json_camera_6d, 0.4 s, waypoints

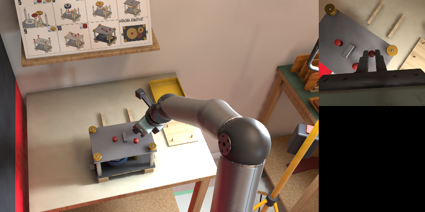R -72 77 1191, -46 34 82, 59 -58 56, 15. Base. Camera 1100, 6 -66 -74
{"arm": {"position": [-0.072, 0.077, 1.191], "rotation": [-0.669, -0.740, -0.069, 0.585, -0.582, 0.565], "gripper": 0.015}, "base": [0.000, 0.000, 0.000]}

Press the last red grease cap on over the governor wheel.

{"arm": {"position": [-0.072, 0.080, 1.194], "rotation": [-0.675, -0.735, -0.067, 0.578, -0.583, 0.572], "gripper": 0.000}, "base": [0.000, 0.000, 0.000]}
